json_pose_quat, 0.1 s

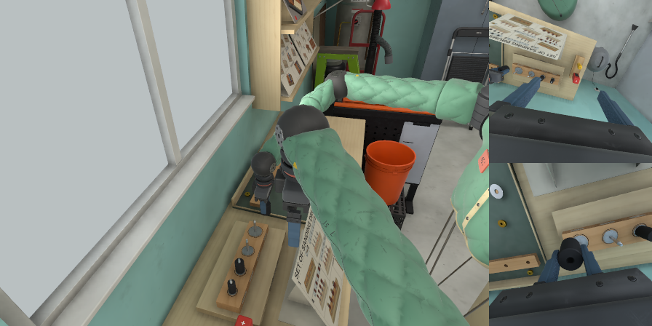R 782 -79 205, 0 -1 -100, 5 100 -1, 39. L 620 318 583, 0 0 -100, 0 100 0, 110. Base. Camera 581 770 1058, 25 -77 -59, -96 -26 -6
{"right": {"position": [0.782, -0.079, 0.205], "rotation": [0.001, -0.027, -1.000, 0.004], "gripper": 0.039}, "left": {"position": [0.620, 0.318, 0.583], "rotation": [0.001, 0.001, -1.000, 0.000], "gripper": 0.110}, "base": [0.000, 0.000, 0.000]}

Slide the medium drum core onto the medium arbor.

{"right": {"position": [0.802, -0.028, 0.205], "rotation": [-0.001, -0.027, -1.000, 0.002], "gripper": 0.032}, "left": {"position": [0.619, 0.318, 0.583], "rotation": [0.001, 0.000, -1.000, -0.001]}}
